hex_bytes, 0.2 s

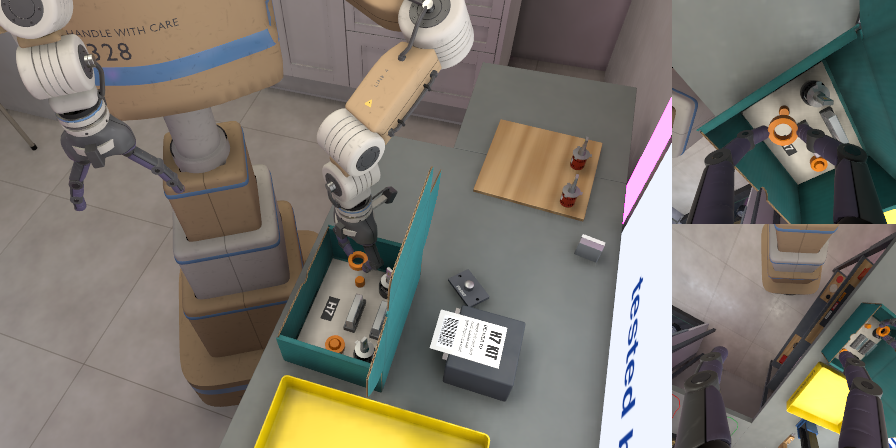R -360 647 553, 0 100 0, 99 0 17, 126, tips 0 -74 146, 0 74 147. L -24 890 581, 0 100 0, 65 0 -76, 29, tips 0 22 146, 0 -24 146. Base. Camera 985, -6 80 60, 100 7 0

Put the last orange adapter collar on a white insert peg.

8068057FD8008008000008008008008008008007F380584A7FF7FF80BE24800800800800800800800800800
